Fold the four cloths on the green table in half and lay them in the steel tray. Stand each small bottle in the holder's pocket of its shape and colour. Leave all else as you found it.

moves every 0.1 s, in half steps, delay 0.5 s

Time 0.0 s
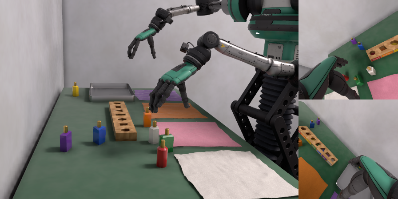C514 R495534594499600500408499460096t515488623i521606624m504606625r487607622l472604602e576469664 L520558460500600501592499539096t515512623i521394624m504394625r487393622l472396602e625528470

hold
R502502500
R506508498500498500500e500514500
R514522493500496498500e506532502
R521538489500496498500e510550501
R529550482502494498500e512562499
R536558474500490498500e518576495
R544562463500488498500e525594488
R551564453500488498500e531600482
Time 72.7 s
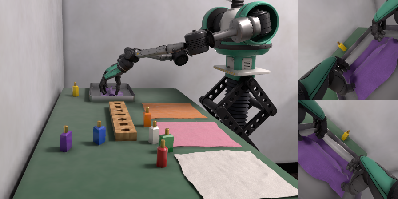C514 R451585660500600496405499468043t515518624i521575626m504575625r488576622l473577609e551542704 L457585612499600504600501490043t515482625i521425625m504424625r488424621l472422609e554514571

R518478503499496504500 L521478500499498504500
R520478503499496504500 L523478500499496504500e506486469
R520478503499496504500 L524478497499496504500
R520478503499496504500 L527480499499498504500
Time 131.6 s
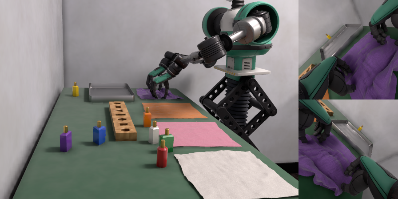C514 R513590674500600497408499461025t515517624i521555626m504560625r487559622l472560609e603548737 L520591629501600504600499493032t514485625i521438625m504438625r487445622l472440609e566520545

Rm500495500 Li500505500m500505500
Rm500495500 Li500505500m500505500
Rt501513499i500497499m500499499 Li500505499m500505500
Rt502528494i499489496m501496498 Lt501483498i499505498m500502499
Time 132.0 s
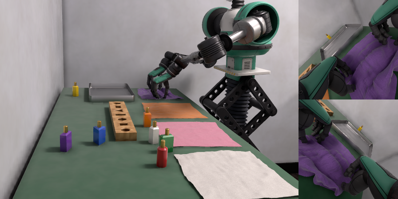C514 R514590674500600497408499461019t515519624i521550625m504554625r487552622l472554609e603548737 L520591629501600504600499493027t514485625i521444625m504444625r488452621l472447609e566520545

Rt504541486i498482491m501493495 Lt502467493i498511495m500505497
Rt504538484i498481491m501490495 Lt504456485i497517491m501508495
L498506499500500500500t505462484i498517491m501510495
Rt504534484i497480490m501490496
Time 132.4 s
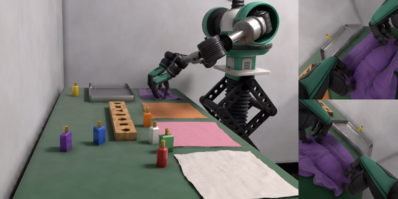C514 R513590674500600497408499461016t515519624i521551625m504548625r487547622l472549609e603548737 L520591629501600504600500493020t515485625i522450625m504450625r488453621l472451609e566520545

Rt504536483i497479489 Lt504466484m500510495
Lt504465483m501511495
hold
Rt504537482m501491495 Lt504464483
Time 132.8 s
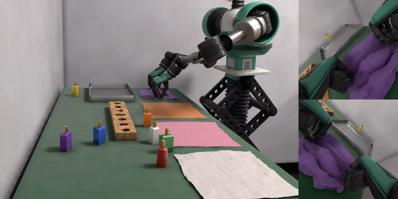C514 R514590674500600497408499461000t516533623i521547624m504547623r487547622l472549609e603548737 L520591629501600504600499493000t515469623i520456623m504453624r488453621l472451609e566520545

hold
hold
Lt504464483m502509495
hold
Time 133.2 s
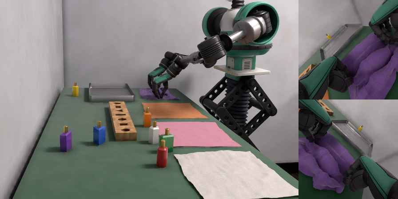C514 R514590674500600497408499461000t516533623i521547624m504545624r487547622l472549609e603548737 L520591629501600504600500492000t516467623i521455624m505454624r488453621l472451609e566520545

Li497520489
hold
hold
Lt504464482
hold
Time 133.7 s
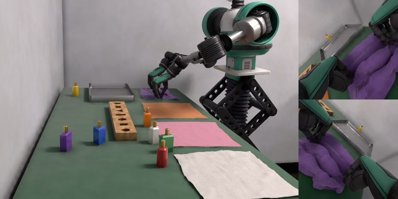C514 R514590674500600497408499461000t516533623i521547624m505545624r487547622l472549609e603548737 L520591630501600504600500492000t516466623i521454624m504454625r488453621l472451609e566520546

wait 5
R500502500 L501504496
R500500500 L501502496
R500498500 L499500498
R500496500 L499496498
R500492500 L499492498
R500488500 L499490498
L502492499
hold
L500500500
hold
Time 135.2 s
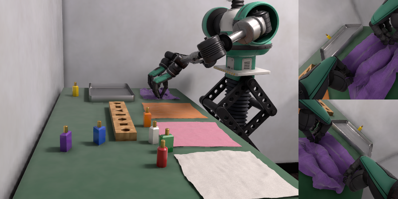C514 R514590674500600497408499461000t516533623i521547624m505546625r487547622l472549609e603548737 L520590629501600504600499493000t516466623i521454624m504454625r488453621l472451609e566520545

R500498500 L500498500
R500492500 L500492500
R500484500501502502500 L500484500501500502500
R500476500499502502500 L500476500499500504500
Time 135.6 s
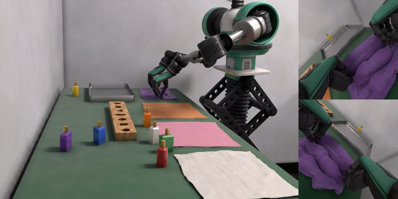C514 R514588674500600497408499461000t516533623i521547624m505546625r487547622l472549609e603548737 L520589629501600504600499493000t516466623i521454624m504454625r488453621l472451609e566519545

R502470499499502502500 L502468501
R502466499 L502464501499500504500
R500464500501500504500 L500464500499500504500e495480495
R500464500499500504500 L500464500499500504500
R500466500 L500464500
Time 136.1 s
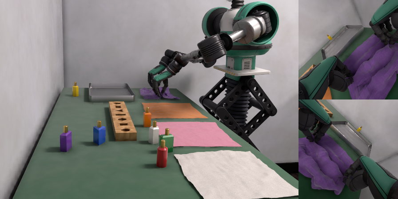C514 R514587674500600497408498461000t516533623i521547625m505546625r487547622l472549609e603547737 L520587629501600504600500493000t516466623i521453624m504454625r488453621l472451609e566519544

R502466499501502502500 L502464499499500502500
R500466500501502504500 L500464500499500504500
R499466498 L500464500499500504500
R498466499499500502500 L499466498499500504500
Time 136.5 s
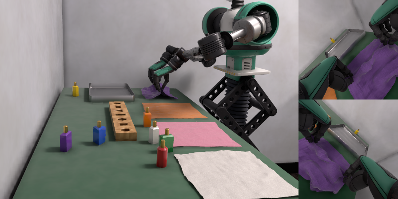C514 R514580674497600496408496462000t516533623i521547625m505546625r487547622l472549609e602547738 L520580629497600503600503492000t516466623i521454624m504454625r488453621l472451609e565516544

R493466498497500505500 L498466499500500506500
R491468498498500507500 L495468497500498506500e496482499
R490468495500498506500 L493468496498496507500
R488468495500498506500 L492468494498496507500
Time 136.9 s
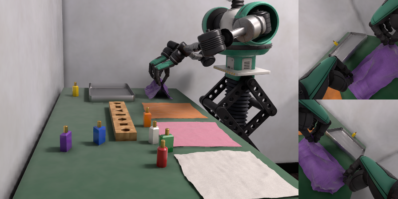C514 R514572674495600496407494463000t516533623i521547625m505546625r487547622l472549609e601546739 L520572629494600503600506492000t516466623i521454624m504454625r488453621l472451609e565513543

R486468496498498507500 L490468495500496506500
R486468496498498507500 L490468495500496506500
R486472494500498508500 L488472495498496507500
R481478493500500506500 L486476494498496507500
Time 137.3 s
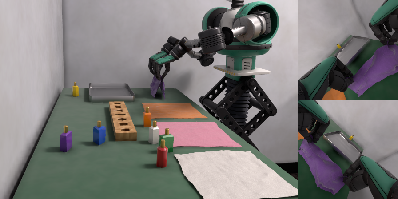C514 R512565673491599495408490463000t516533623i521547625m505546625r487547622l472549609e599546739 L519565629490599502599510493000t516466623i521454624m504454625r488453621l472451609e564510542

R477484492498500507500 L479482493500498506500
R473488491498500507500 L474488491500500506500
R470494490498500507500 L470494490500500506500e499490498
R468496490498500507500 L468496490498500507500
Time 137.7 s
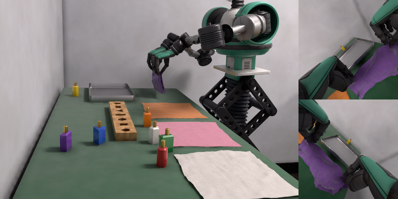C514 R509558672487599494409485462000t516533623i521547625m505546625r487547622l472549609e595545739 L517558627485599501599515496000t516466623i521454624m504454625r488453621l472451609e564507542

R468498490500500506500 L468498490498500507500
R468498490500500506500 L468498490500500506500
R468498490498500507500 L468498490500500506500
R468498490498500507500 L468498490500500506500
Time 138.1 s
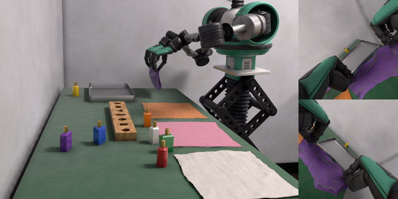C514 R504555671482598493410480462000t516533623i521547625m505546625r487547622l472549609e591546738 L513555626481598500598519497000t516466623i521454624m504454625r488453621l472451609e563506541

R475498493 L475498493500500506500
R482498495499500504500 L482500495499500504500
R491500496 L491500496
R498500499
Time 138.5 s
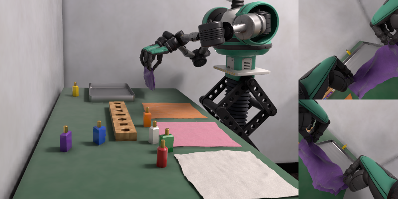C514 R496554668477597492411476462000t516533623i521547625m505546625r487547622l472549609e586547735 L505554624476597499597524497000t516466623i521454624m504454625r488453621l472451609e563505541

L500498500
hold
hold
hold
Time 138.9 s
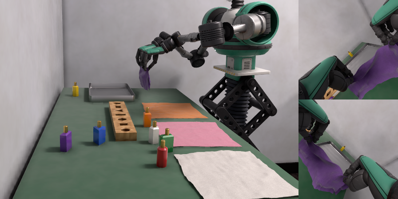C514 R491554667474596492412472462000t516533623i521547625m505546625r487547622l472549609e583548733 L500554622473596498596527497000t516466623i521453624m504454625r488453621l472451609e563505541

hold
hold
hold
hold
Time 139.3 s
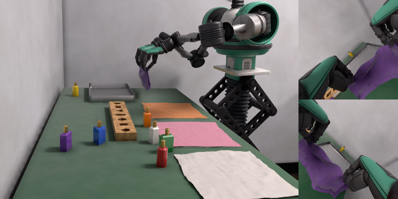C514 R491554667473596491412472462000t516533623i521547625m505546625r487547622l472549609e583548733 L499554622472596498596528497000t516466623i521453624m504454625r488453621l472451609e563505541

hold
hold
hold
R494502500 L496504499
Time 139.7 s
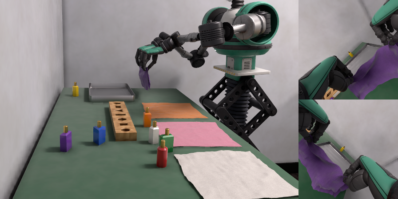C514 R491554667473596491412472462000t516533623i521547625m505546625r487547622l472549609e583548733 L499554622472596498596528497000t516466623i521453624m504454625r488453621l472451609e563505541

R487506498 L489508497
R480512495 L480512495e497498503
R474516495 L473514493499500502500
R471516494501500502500 L471516492
R471514494499500504500 L473516493
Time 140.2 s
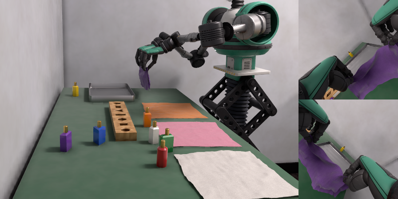C514 R491554667473596491412472462000t516533623i521547625m505546625r487547622l472549609e583548733 L499554622472596498596528497000t516466623i521453624m504454625r488453621l472451609e563505541

R472516496 L473516493501500502500
R472516496 L473516493
R471516494 L471516494499500502500
R471516494501500502500 L471516494
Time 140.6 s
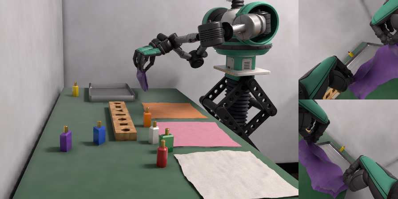C514 R487556666473596491412472462000t516533623i521547625m505546625r487547622l472549609e581549731 L495556621472596498596528497000t516466623i521453624m504454625r488453621l472451609e563505542

R471516494 L473514491501500502500
R472514496499500502500 L473514493501500504500e496500507
R472514496499500504500 L471514494
R471514494 L471512494499500502500
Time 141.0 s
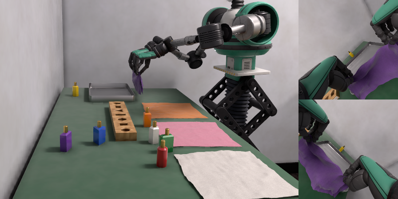C514 R481560665472595491412470462000t516534623i521547625m505546625r487547622l472549609e578549728 L489560620471596498596529497000t516465623i521453624m504454625r488453621l472451609e563507543

R471512494499500502500 L471512494499500502500
R471512494499502502500 L469512494
R469512494 L469512494501500502500
R469512494499500502500 L471512494499500504500
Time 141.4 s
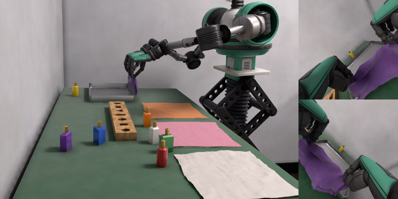C514 R474563663471595491413470462000t516534623i521547625m505546625r487547622l472549609e575550725 L483563618469595498595531497000t516465623i521453624m504454625r488453621l472451609e562508545

R469510494499500504500 L471512494
R471512494 L471512494
R471514494 L471514494501500502500
R472516496501500502500 L471516494
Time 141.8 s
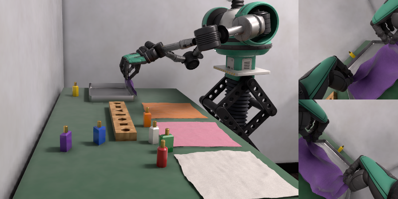C514 R467567662469595491413468462000t516534623i521547625m505546625r487547622l472549609e571550721 L475567617468595497595532497000t516465623i521453624m504454625r488453621l472451609e560510548

R472514496499500504500 L472516496499500504500e493502519
R473514493 L471514494
R471514494 L472514496
R472516496501500502500 L471516494501500502500
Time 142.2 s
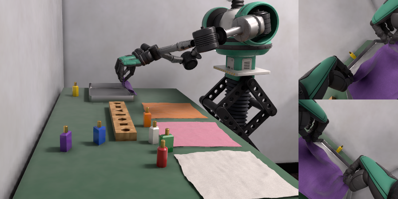C514 R461569661467594490414466463000t516534623i521547625m505546625r487547622l472549609e568550718 L470569615466594497594534497000t516465623i521453625m504454625r488453621l472451609e560511550

R472516496499500504500 L472516496
R471516494 L473516493499500502500
R471516494 L474516495
R474516495 L471516494
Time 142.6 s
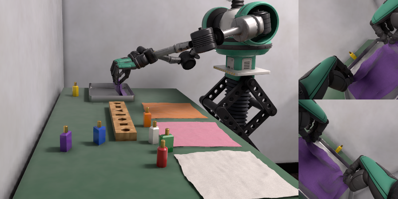C514 R455572660466593490414465463000t516534623i521547625m505546625r487547622l472549609e565549715 L463573614464593497593536497000t516465623i521453625m504454625r488453621l472451609e558512554

R474516495 L472516496501500502500
R472516496 L474516495
R472518496 L474516495
R471516494 L474516495
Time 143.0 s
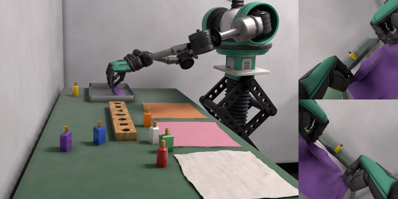C514 R448576658464593490415463462000t516534623i521547625m505546625r487547622l472549609e561548711 L457576613463593496593536497000t516465623i521453625m504454625r488453621l472451609e557514559

R472516496 L471516494
R474516495 L471516494
R478514496501500502500 L478512496
R484508496 L487508498
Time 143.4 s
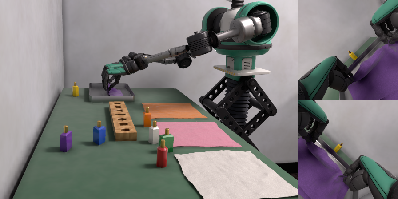C514 R442580657464593490415463463000t516534623i521547625m505546625r487547622l472549609e557546707 L451580612463593496593537496000t516465623i521453625m504454625r488453621l472451609e556516565

L493504498
R498500501
hold
hold
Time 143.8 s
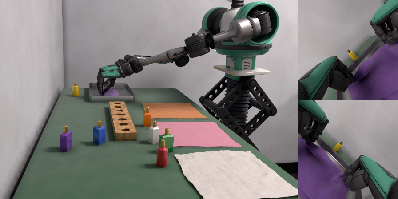C514 R436584656464593490415463462000t516534623i521548625m505546625r487547622l472549609e552543702 L444584611463593497593537497000t516465623i521453625m504454625r488453621l472451609e555518574

hold
hold
Rt504534484i497481490m500491495r500501500l500501500 Lt504467484i497519490m502509495r500499500l500499500
Rt502522492i499495497m499501498r500507500l499506501 Lt502479492i499505497m501499498r499492501l499493501
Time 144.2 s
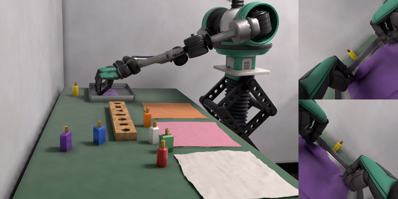C514 R434585656464593490415463462000t516534623i521548625m505546625r487547622l472549609e550542700 L442585610462593497593537497000t516465623i521453625m504454625r488453621l472451609e555519578

Rt499502499i500510500m499512500r500513501l499513501 Lt500499499i500489500m500487500r500487501l498484501
Rt498491501i499518500m500523502r500515500l500520500 Lt499509501i500481501m501479502r500482501l500478500
Rt498487502i500516499m501518500l501514499 Lt499512502i499482501m501483500r500487500l501486499
Rt499489502i500512500r500508499 Li500488500r500491499l502494499
Rt500496501i500504500m500502499r500505500l501502499 Lt500504501i500496500
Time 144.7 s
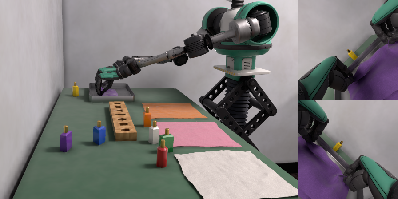C514 R434585656464593490415463462000t517535623i522549625m504547625r487549622l472551610e550542700 L442585610462593497593538497000t516465623i521452625m502453625r488452622l472449610e555519578

hold
Rt500501500i500499500 Li500501500m500501500
Rm500499500 Lt500499500
hold
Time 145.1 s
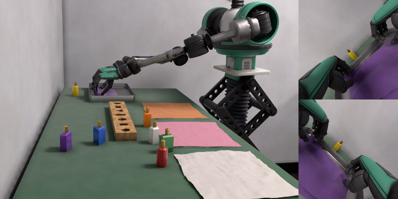C514 R434585656464593490415463462026t515526624i521567625m504568625r487564622l472569609e550542700 L442585610462593497593538497026t515473624i521433626m504433625r487434622l472430609e555519578

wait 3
R502494499 L500496500
R502486499 L500486500
R502474499 L502474499
R506464500 L508464498
R514462498499500498500 L513462496499500498500
R524466495501500496500 L522464496501500496500
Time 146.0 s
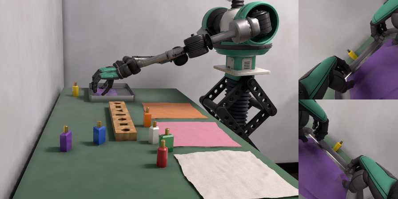C514 R434585656464593490415463462026t515526624i521567625m504567625r487567622l473570609e550542700 L442585610462593497593538497026t515474625i521433625m504433625r487432621l472430609e555519578

R530470496501500496500 L532472495500500494500
R538478495500500494500 L539478491500500494500
R542482494502500491500 L543482490502500493500
R546484493502500491500 L545484491502500493500e510482449
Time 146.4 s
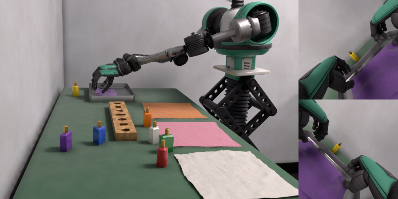C514 R434580656464593490415462462026t515526624i521567625m504567625r487567622l473570609e551542702 L443581610462593496593538497026t515474625i521433625m504433625r487432621l472430609e555517573

R546482493502500493500 L545484491502500491500
R546484495502500493500 L545484491502500491500
R546484495502500491500 L545484491502500493500
R546484493502498491500 L545484491502500493500
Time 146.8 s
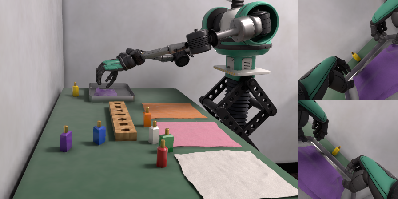C514 R441574655467594490414465463026t515526624i521567625m504567625r487567622l473570609e554544705 L449574609466594496594534497026t515474625i521433625m504433625r487432621l472430609e556513562

R544484494500498492500 L545484491502500491500
R544484494500500494500 L545484491502500491500
R542486494502500493500 L541486492500500492500
R534488496502500493500 L533488493500500494500e510484478
